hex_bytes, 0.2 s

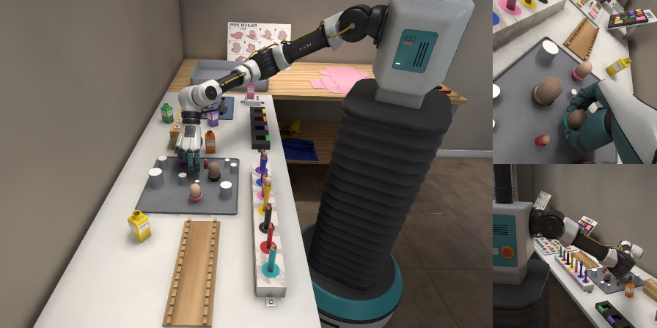R -149 576 813, 0 100 0, 0 0 -100, 25, tips 15 25 124, 24 65 125, 6 65 125, -10 40 61, -21 39 55. Base. Camera 620, 2 57 82, 100 -3 0

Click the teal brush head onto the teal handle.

8419266C87F180380EE5E8088117FC8008008008008008008017FF7EA7FC8017EF800800800
